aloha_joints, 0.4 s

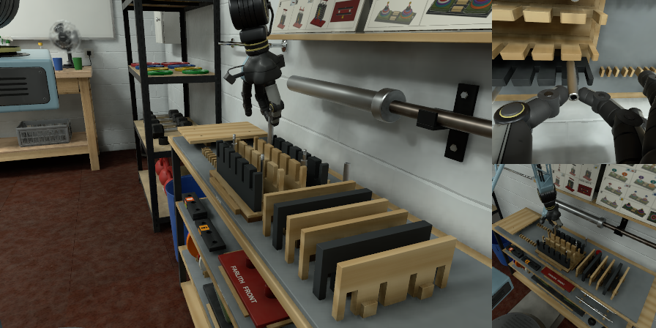R joints 14 35 22 121 -53 13 -31, 698 37 188, 29 6 -96, 10 99 9, 10, tips 0 -19 176, 30 94 176, 0 14 178, -30 95 177. Torso joints 584. Camera 180 -799 389, 44 83 -33, 89 -46 1
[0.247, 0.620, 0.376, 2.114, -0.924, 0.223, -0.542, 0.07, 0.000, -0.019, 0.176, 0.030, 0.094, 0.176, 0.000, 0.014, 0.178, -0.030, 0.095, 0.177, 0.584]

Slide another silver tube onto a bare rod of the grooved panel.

[0.485, 0.814, 0.637, 1.976, -0.734, 0.458, -0.836, 0.00, 0.000, -0.008, 0.171, 0.030, 0.094, 0.176, 0.000, -0.003, 0.171, -0.030, 0.094, 0.176, 0.584]
